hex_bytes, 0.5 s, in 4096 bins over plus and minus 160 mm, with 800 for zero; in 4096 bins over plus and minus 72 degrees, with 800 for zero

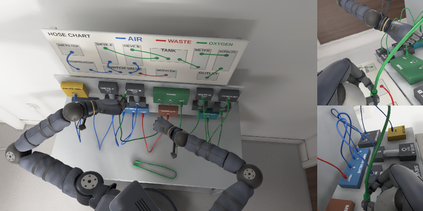R 11 1170 435, 8 78 62, -98 -7 20, 0, tips 16 36 124, 17 58 125, 6 45 63, -10 42 56, -22 42 51. L -159 910 454, 40 43 81, -90 0 45, 1, tips 16 -34 124, 16 -57 125, 6 -45 62, -11 -43 56, -22 -42 51. Base. Camera 1442, 0 91 42, 100 1 0

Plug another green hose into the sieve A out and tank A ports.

5529287267BF4BE766FFF80D7FC80780C7F37F3800800800800800800800800800C80C979AF7468F878CFEC800800800800800800800800800800800800800800800800800800
